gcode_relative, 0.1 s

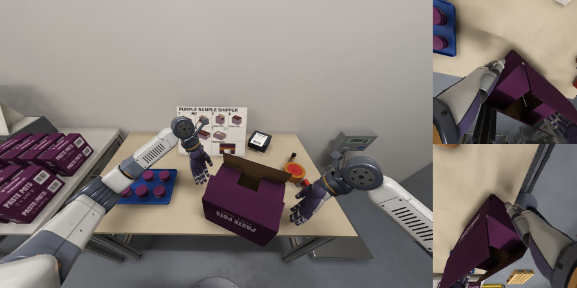R 384 -229 217, 28 87 -42, -29 -34 -90, 29, tips 54 105 74, 27 143 97, 4 154 102, -17 142 101, -40 123 85. L 462 -4 223, -52 -74 -42, -26 -33 91, 30, tips 55 -104 75, 27 -143 97, 4 -154 102, -18 -145 98, -40 -124 84. Base. Head 0 43. Camera 133 0 688, 73 0 -68, 0 -100 0

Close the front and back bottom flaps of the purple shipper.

T1 G91 G1 X-0.1 Y0.5 Z-0.2 A0.0 B0.0 C0.0 S28.6
T1 M100 (thumb) 1.8 -0.4 0.1
T2 G91 G1 X3.8 Y-5.9 Z-2.7 A1.9 B3.6 C3.1 S30.1
